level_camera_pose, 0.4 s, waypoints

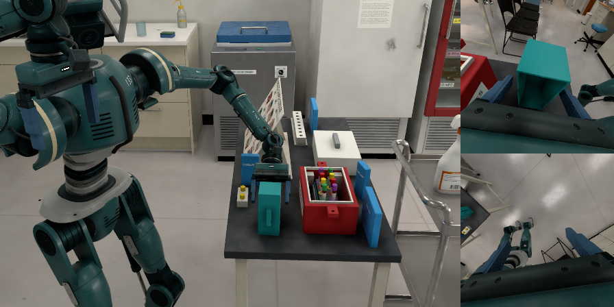R -282 309 701, 0 100 0, -50 0 -87, 110. L 108 786 1199, -10 52 -85, -99 1 12, 94. Base. Camera 880, -1 46 89, 100 2 0
R429577425500600500450500413110 L527696550490552415401501512094 B500500500

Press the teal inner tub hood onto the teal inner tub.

L527694547494583444401501512094
